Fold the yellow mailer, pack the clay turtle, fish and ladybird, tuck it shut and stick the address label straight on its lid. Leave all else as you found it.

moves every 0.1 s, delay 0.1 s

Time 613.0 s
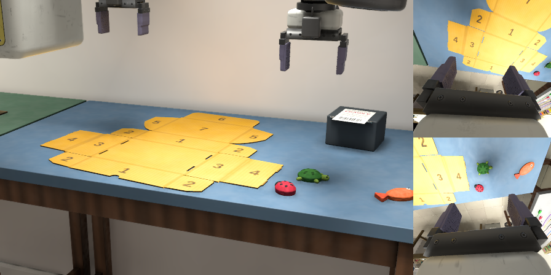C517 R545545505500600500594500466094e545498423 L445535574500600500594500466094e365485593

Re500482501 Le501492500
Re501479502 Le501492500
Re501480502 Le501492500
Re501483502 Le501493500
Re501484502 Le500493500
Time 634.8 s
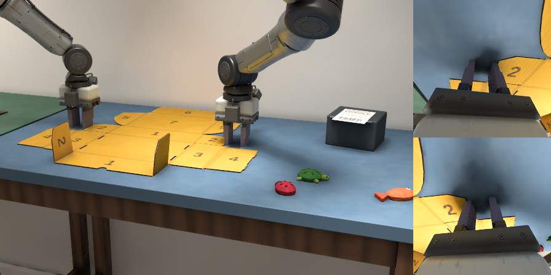C517 R513601564500600499594500466029e544513501 L410601601500600500594500466029e357498575

R494481503 L506481498
R491476504e507488504 L509477498
R488475505 L512476496
R487478505 L513478496
R495487501 L504487498e499490504
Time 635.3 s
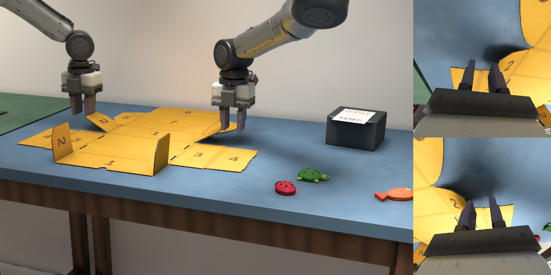C517 R510591566500600499594499466029e547509502 L413590600499600500594501466029e354493577

R506498497 L494498502
R513510495 L487510504
R513519495 L486519504
R510523496 L489523503
R506522497 L493522502
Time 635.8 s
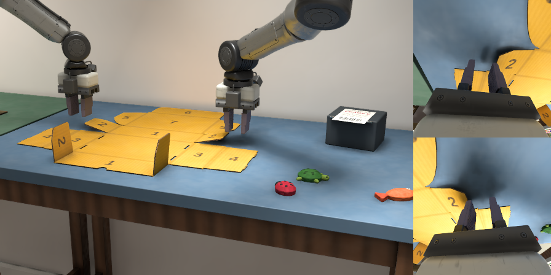C517 R514594564500600499594500466030e548509501 L409594602500600500594500466030e353492577

R503517499 L498517501
R500511500 L501511500
R496505502 L505505499
R492500503 L507501498
R492494503 L508494497
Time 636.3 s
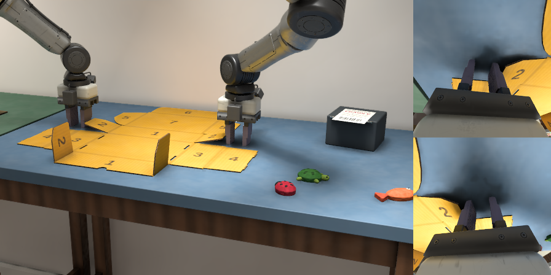C517 R514601564500600500594500466030e545513501 L409600602500600500594500466030e355497575

R493488503 L507488497
R491482504e504490505 L509482497
R488478505 L512478496
R483477506 L517477494e505486507
R479478508 L521478492
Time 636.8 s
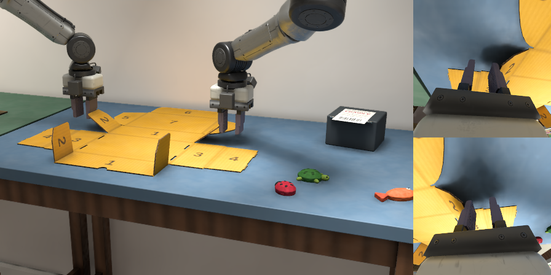C517 R510594565500600500594500466029e546510503 L413593600500600500594500466030e355494577

R474482509 L526482491
R471487511 L530487490
R467494512 L532494488
R467500512 L533500488
R468509511 L532509488e529510499
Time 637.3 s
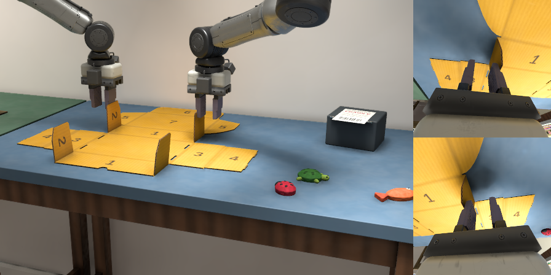C517 R494586571500600500594500466030e540509509 L428585595500600500594500466030e363491579

R471516509 L530516489e531512497
R477520508 L524520491
R483521506 L516521494
R489519503 L510519496
R494515501 L505515498
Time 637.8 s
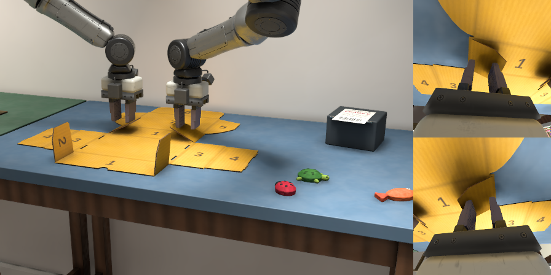C517 R483593575500600499594500466030e527514515 L440593590500600500594500466030e376498577

R497511501 L503510499
L501506500
R503492499e507494502 L498492501
R508477498e519487500 L493477503
R514467497e526483497 L487467506
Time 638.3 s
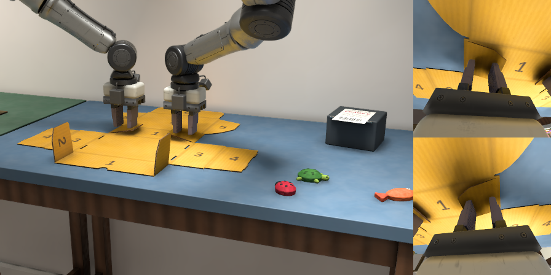C517 R481596575500600500594500466030e524516516 L441595590500600500594500466030e378500576

R518465494 L482465507
R524468488 L474468506
R529473483 L467473505e464476505
R534480475 L458480502e461478502
R535488469 L453488498
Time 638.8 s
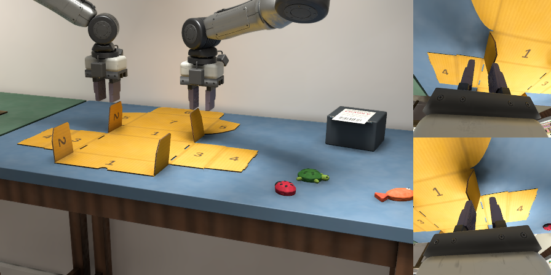C517 R493579570500600500594500466030e540507511 L428579593500600500594500466030e363488580

R535496464 L450496494
R533502462 L450502492
R532505462e527491466 L451504492
R532506462 L451506491
R532508461 L450508489
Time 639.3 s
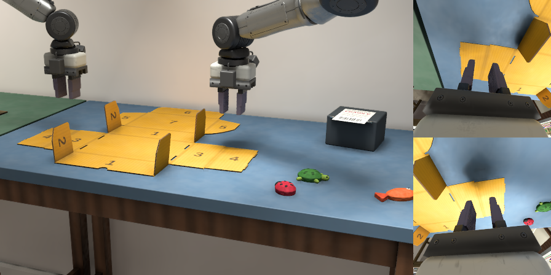C517 R511578551500600500594500466030e557503493 L402578590500600500594500466030e341483576

R530510460 L451511488e465496483
R527511462 L455511488e472496485
R523511468 L463511491
R517509478 L473509493
R510507485 L482507495
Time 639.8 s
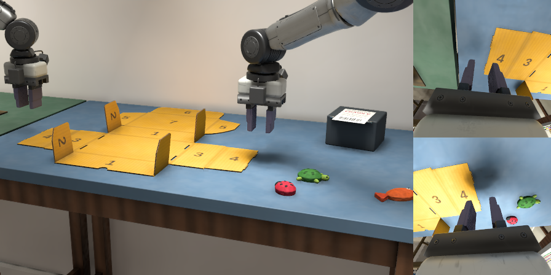C517 R525583532500600500594500466030e567499475 L380583584500600500594500466030e324481567

R505503493 L491503498
hold
hold
L501500500
R500503500 L501503500
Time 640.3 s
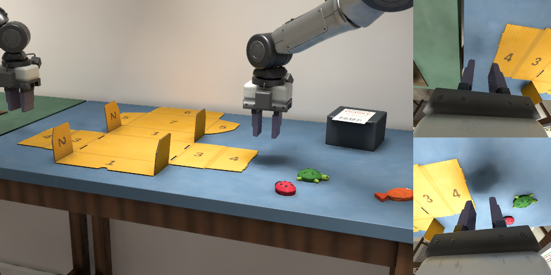C517 R527585529500600500594500466030e568498471 L376584583500600500594500466030e321481565

R502518500 L501518500
R504534500 L501533500
R503536499 L501536499
R501529499e492512507 L501529500
R499518501 L502518500
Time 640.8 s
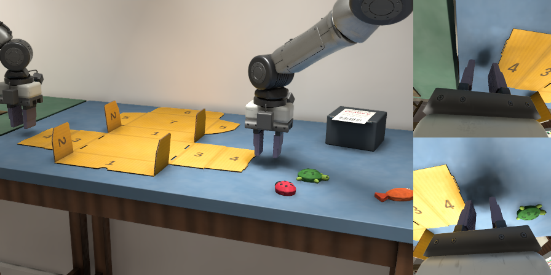C517 R528597529500600499594500466030e565504472 L377597583500600500594500466030e325488566

R498510502 L503510500
R495504501 L505504498e507502503
R493502502 L506502498
R493500503 L507500498
R493499503 L507499498
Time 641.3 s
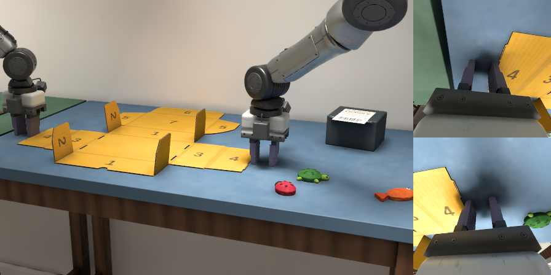C517 R526601530500600500594500466030e563506475 L379601582500600500594500466030e329491567

R495496501 L505496498
R497491501 L504491499
R496486502 L504486499
R494482503 L506482498
R491480504 L509480497
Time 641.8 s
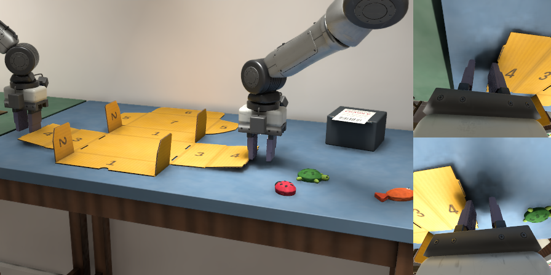C517 R525597530501600499594499466029e563505475 L380597582499600500594501466029e329490568

R488478505 L511479496
R486479506 L514480495
R487483505 L513483496500500499500
R496491501 L504490499
R507500498 L492500503e496496499
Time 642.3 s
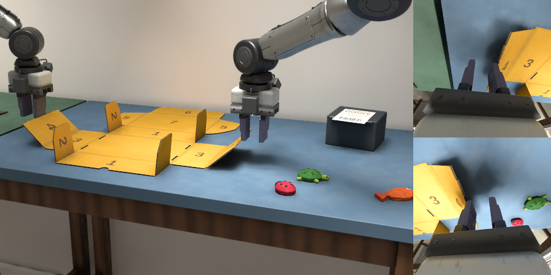C517 R521587532500600499594499466029e565502476 L385587581499600500594501467030e327485568

R514511495 L486512504e498500499
R515521495 L485521505
R512525495 L488525504
R508525496e495507502 L491525502
R503519499 L496518501
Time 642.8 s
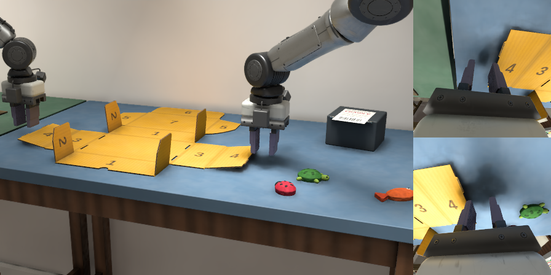C517 R527596530500600499594500466030e565504473 L379596583500600500594500466030e327487567

R500512501 L500512500
R495505502 L505506499
R492501502 L508502497499500499500
R492496503502500505500 L508496497498500494500
R493492503504500511500 L507491498496500489500
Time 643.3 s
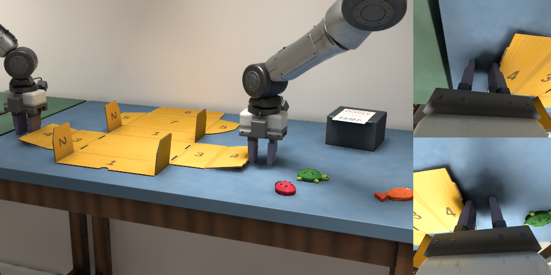C517 R525600530499600500594501466029e563506475 L380600582501600499594499466029e329491567

R493489502505500515500 L507489497495500485500
R491488503506500517500 L509488497494500483500
R489487504507500518500 L511487496494500482500
R486486505507500518500 L514486495494500482500
R480484507507500518500 L519485493494501482500
